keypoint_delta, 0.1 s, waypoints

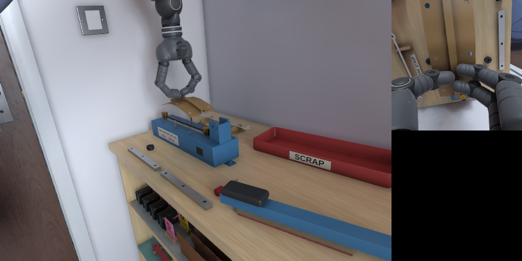R -70 177 808, -1 100 0, -93 -1 -36, 0, tips 0 -15 159, 15 9 161, -15 4 158. Camera 339, -3 35 94, 100 10 0

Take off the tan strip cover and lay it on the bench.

R489516513500500504501500501t500505497i500493496m500500500
